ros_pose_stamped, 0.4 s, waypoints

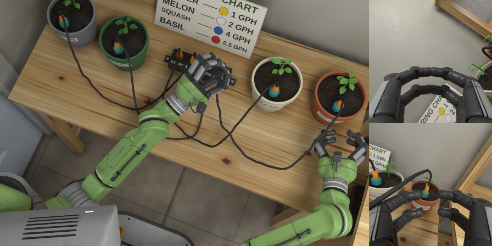R 568 -443 1019, 96 7 -28, 16 -93 33, 26, tips 18 -21 130, 18 21 130, -18 21 131, -18 -20 131. L 624 -88 1083, 83 -47 30, -7 -62 -78, 0, tips 19 5 129, 18 -4 130, -18 -4 130, -18 5 130. Base. Camera 102 -175 2226, 27 10 -96, 36 -93 0
right_pose: {position: {x: 0.5685, y: -0.4427, z: 1.0191}, orientation: {x: 0.781, y: 0.167, z: 0.596, w: 0.083}}
right_gripper: {position: 0.0255}
right_thumb: {thumb_x: 0.0183, thumb_y: -0.0207, thumb_z: 0.1304}
right_index: {index_x: 0.0184, index_y: 0.0208, index_z: 0.1304}
right_middle: {middle_x: -0.0184, middle_y: 0.0205, middle_z: 0.1306}
right_ring: {ring_x: -0.0184, ring_y: -0.0203, ring_z: 0.1306}
left_pose: {position: {x: 0.6243, y: -0.0876, z: 1.0833}, orientation: {x: -0.438, y: 0.399, z: -0.786, w: 0.175}}
left_gripper: {position: 0.0000}
left_thumb: {thumb_x: 0.0190, thumb_y: 0.0053, thumb_z: 0.1294}
left_index: {index_x: 0.0184, index_y: -0.0041, index_z: 0.1296}
left_middle: {middle_x: -0.0184, middle_y: -0.0044, middle_z: 0.1301}
left_ring: {ring_x: -0.0184, ring_y: 0.0052, ring_z: 0.1303}
base: {forward: 0.0000, left: 0.0000, turn_left: 0.000}

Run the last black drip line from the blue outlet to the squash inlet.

right_pose: {position: {x: 0.5582, y: -0.4438, z: 1.0334}, orientation: {x: 0.797, y: 0.204, z: 0.559, w: 0.108}}
right_gripper: {position: 0.0253}
right_index: {index_x: 0.0184, index_y: 0.0214, index_z: 0.1306}
right_middle: {middle_x: -0.0184, middle_y: 0.0209, middle_z: 0.1303}
right_ring: {ring_x: -0.0184, ring_y: -0.0211, ring_z: 0.1304}
left_pose: {position: {x: 0.6016, y: -0.0885, z: 1.1242}, orientation: {x: -0.355, y: 0.506, z: -0.749, w: 0.240}}
left_thumb: {thumb_x: 0.0188, thumb_y: 0.0056, thumb_z: 0.1284}
left_index: {index_x: 0.0184, index_y: -0.0021, index_z: 0.1275}
left_middle: {middle_x: -0.0184, middle_y: -0.0015, middle_z: 0.1270}
left_ring: {ring_x: -0.0184, ring_y: 0.0011, ring_z: 0.1272}
base: {forward: 0.0000, left: -0.0001, turn_left: 0.000}
